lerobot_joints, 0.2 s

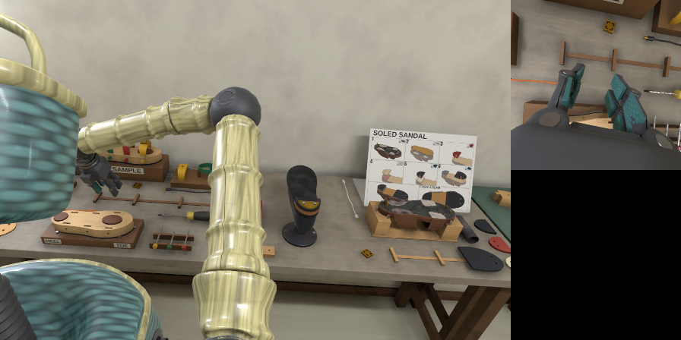R joints 115 5 64 92 -91 -70 -80, 778 177 113, 41 -10 -91, -24 -97 0, 48. Torso joints 539. Base. Camera -153 -215 787, 84 -9 -53, -6 -100 7
{"j1.pos": 114.8, "j2.pos": 4.7, "j3.pos": 64.3, "j4.pos": 92.4, "j5.pos": -90.6, "j6.pos": -69.8, "j7.pos": -79.6, "grip.pos": 43, "t1.pos": 538.7, "forward.pos": 0.0, "left.pos": 0.0, "turn_left.pos": 0.0}

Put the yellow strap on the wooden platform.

{"j1.pos": 114.4, "j2.pos": 8.5, "j3.pos": 63.3, "j4.pos": 91.6, "j5.pos": -91.8, "j6.pos": -68.0, "j7.pos": -85.2, "grip.pos": 43, "t1.pos": 538.0, "forward.pos": 0.0, "left.pos": 0.0, "turn_left.pos": 0.0}
